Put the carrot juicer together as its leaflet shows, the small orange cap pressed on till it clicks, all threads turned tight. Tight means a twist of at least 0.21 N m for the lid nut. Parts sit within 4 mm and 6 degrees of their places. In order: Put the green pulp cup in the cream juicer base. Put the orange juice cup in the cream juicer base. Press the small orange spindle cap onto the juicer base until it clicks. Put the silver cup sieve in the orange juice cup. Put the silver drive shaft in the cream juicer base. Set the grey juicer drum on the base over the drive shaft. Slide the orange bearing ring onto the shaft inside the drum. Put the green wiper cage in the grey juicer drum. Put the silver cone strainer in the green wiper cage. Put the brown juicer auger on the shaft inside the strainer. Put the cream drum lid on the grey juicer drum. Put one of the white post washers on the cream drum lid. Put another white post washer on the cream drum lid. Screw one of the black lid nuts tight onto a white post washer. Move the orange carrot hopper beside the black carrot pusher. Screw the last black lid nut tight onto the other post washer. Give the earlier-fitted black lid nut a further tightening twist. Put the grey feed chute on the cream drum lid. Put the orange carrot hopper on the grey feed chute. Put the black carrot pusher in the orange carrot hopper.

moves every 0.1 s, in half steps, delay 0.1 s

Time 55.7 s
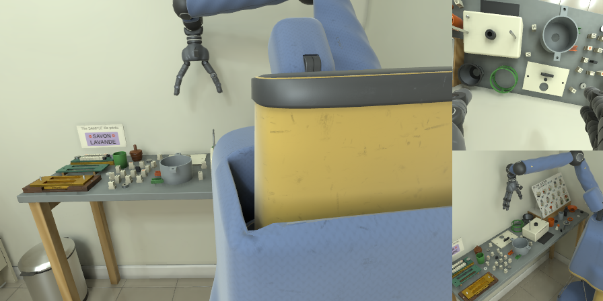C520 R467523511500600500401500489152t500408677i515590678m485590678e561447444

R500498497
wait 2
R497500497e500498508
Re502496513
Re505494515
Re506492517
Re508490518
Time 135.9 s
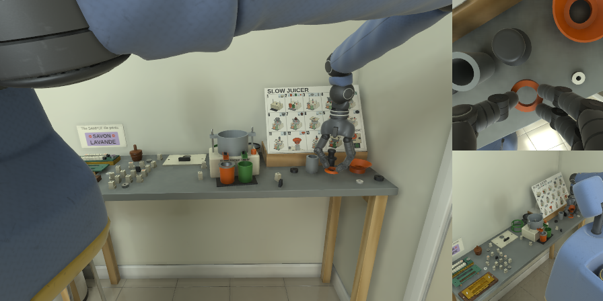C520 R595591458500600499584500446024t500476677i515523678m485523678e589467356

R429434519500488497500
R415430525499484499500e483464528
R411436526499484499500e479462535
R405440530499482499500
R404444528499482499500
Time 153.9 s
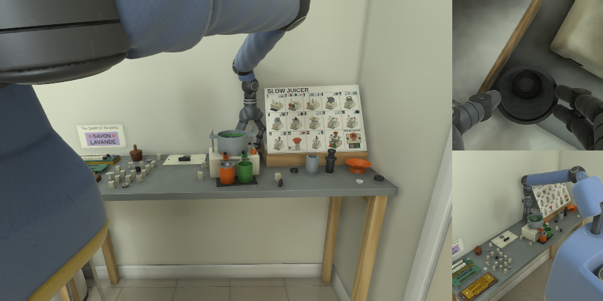C520 R524588526499600500412499452075t500450677i515548678m485548678e536465422

Rt500505500i500495500m500495500
hold
Rt500505500i500495500m500495500
Rt500505500i500495500m500495500
R499500499t500501500i500495500m500495500
Ri500499500m500499500
Rt500506499i500496499m500495499
Rt500513498i500491499m500491498
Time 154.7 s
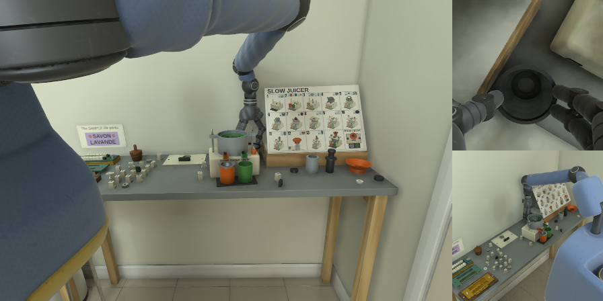C520 R524588526499600500412499452068t500454677i515545678m485544678e537465422

Rt500517497i500488498m500487498
R499498499
R499490499
R497480497
R497466497
R498460496
R499462499
R499470499
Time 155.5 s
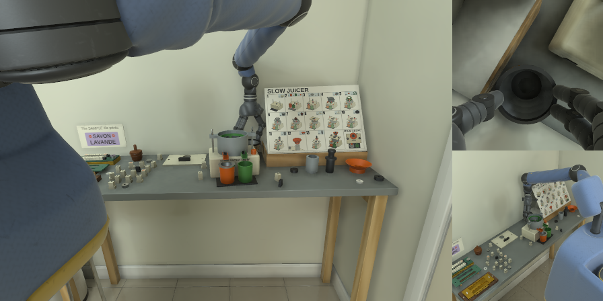C520 R524582526499600500412500452067t500454677i515545678m485544678e537462421

R496482499
R497492497
hold
hold
R493478496
R488458495
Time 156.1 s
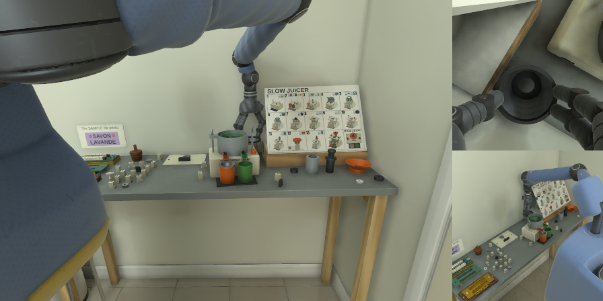C520 R524580527499600500412500452067t500454677i515545678m485544678e537460421

R481430494
R475412488499500499500e484456499
R470400486e483446495
R467398483497502500500e483450495
R467394483499504501500e487450491
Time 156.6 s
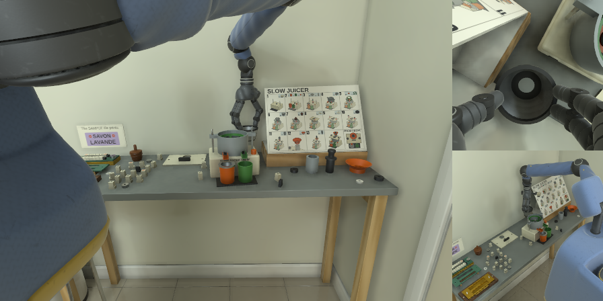C520 R520563524500600500412500452067t500454677i515545678m485544678e537449418

R468398479500504500500e485438486
R467412459499506499500e493432475
R460430437497510500500e514446464
R460460417499512501500e540472453
R463484407499512501500e552486447
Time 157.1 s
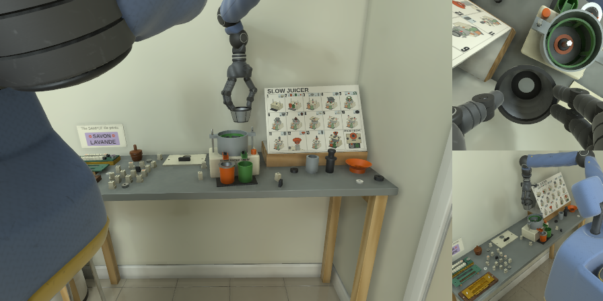C520 R511539516500600500410500457067t500454677i515545678m485544678e538432410

R465500400499512501500e544476446
R465508402499514501500e540480450
R469532415499510501500e539504463
R479556432
R488562459
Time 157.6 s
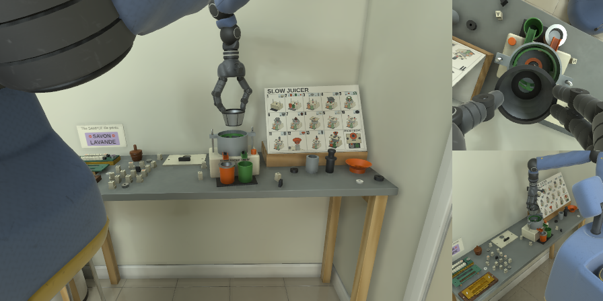C520 R503540492500600501406500466067t500454677i515545678m485544678e550427396

R495548482
R495522493
hold
hold
hold
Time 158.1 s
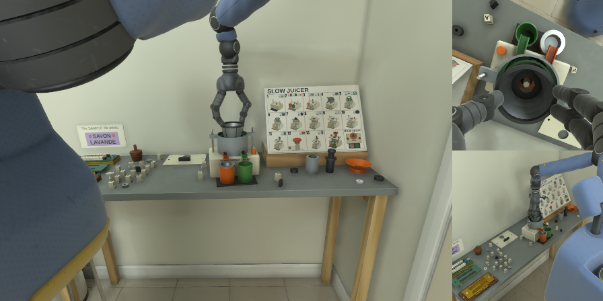C520 R502551486499600500406499467067t500454677i515545678m485544678e554432395

R499508499500502500500
R499522499
R499528499500502500500
R499526499
R497528497e500516508
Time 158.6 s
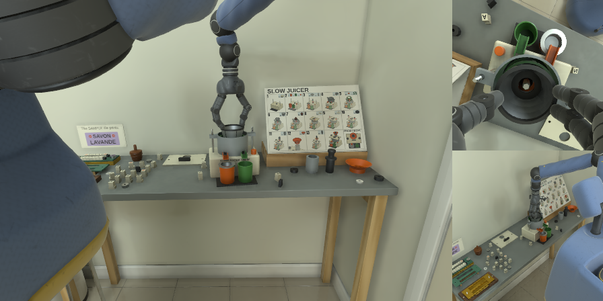C520 R502555486499600500405499468067t500454677i515545678m485544678e555435396

R497528497
R496520499
R497514497
R497506497
hold
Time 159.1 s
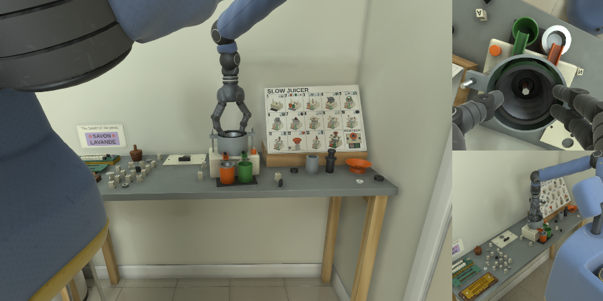C520 R502562486499600500405499468067t500454677i515545678m485544678e555438398

hold
R499498499
Rt500512498i500491499m500491499
Rt500504499i500497499m500497499
Rt500498500i500501500m500501500
Ri500502500m500502500
Rt500497500
R496494499m500502500
R496478499
R489460500t500504500i500496500m500496500
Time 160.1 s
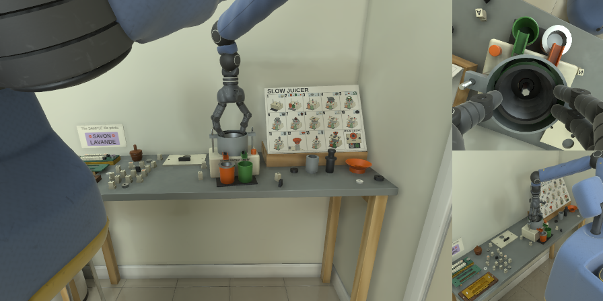C520 R502562486499600500405499468072t500452677i515546678m485546678e555438398

R464442510t500512500i500488500m500488500
R437438521t500512500i500488500m500488500e459470527
R415462531t500512500i500488500m500488500e444480546
R402494535t500512500i500488500m500487500e437500559
R395516537500502500500t500512500i500488500m500487500e435516565
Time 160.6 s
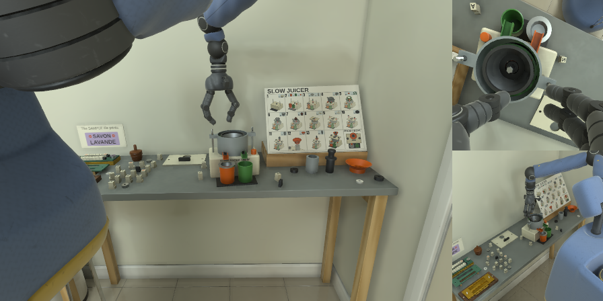C520 R488551491499600500405499468045t500465677i515533678m485533678e548431402

R397520536t500502500i500499500m500498500e433520564
R399520533t500507498i500495499m500495498e433522561
R399522533t500501500i500499500m500498500e430526561
R398522534t500507499i500494499m500493499e426526560
R397522536t500510497i500492498m500491498e423526557
